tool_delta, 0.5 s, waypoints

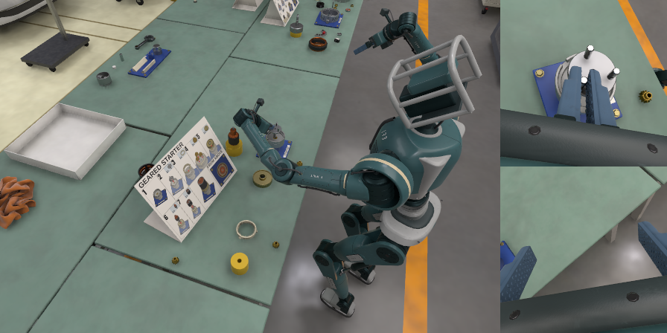R 495 746 1331, -44 74 50, 76 1 65, 110. L 89 1010 1118, 58 65 49, 65 0 -76, 7. Base. Camera 1171, 0 75 66, 100 0 0

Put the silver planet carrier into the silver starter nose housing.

R500500500 L493500509500500500493 B500500500
